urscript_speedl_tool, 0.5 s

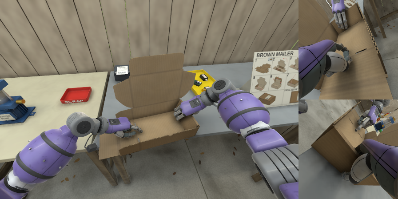R 173 471 393, -9 94 33, -96 0 -27, 27, tips 17 33 123, 21 79 127, 3 71 125, -12 67 123. L -98 496 297, 16 98 9, -84 18 -50, 0, tips 32 -78 95, 29 -110 122, 6 -41 64, -10 -37 58. Base. Head 19 42. Camera 1275, 0 67 74, 100 0 0

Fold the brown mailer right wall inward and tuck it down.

speedl(in_tool([0.000, 0.000, 0.000, 0.00, 0.00, 0.00]), a=5) # right
rq_move(208) # right
set_thumb([-0.003, 0.003, -0.001]) # right
set_index([0.000, -0.031, -0.007]) # right
set_middle([0.002, 0.001, -0.001]) # right
set_ring([-0.001, 0.017, -0.001]) # right
speedl(in_tool([0.000, 0.000, 0.000, 0.00, 0.00, 0.00]), a=5) # left
rq_move(255) # left
set_thumb([0.000, 0.000, 0.000]) # left
set_index([0.000, 0.000, 0.000]) # left
set_middle([0.000, 0.000, 0.000]) # left
set_ring([0.000, 0.000, 0.000]) # left
set_base([0.000, 0.000, 0.000])
set_head([0.00, 0.00])
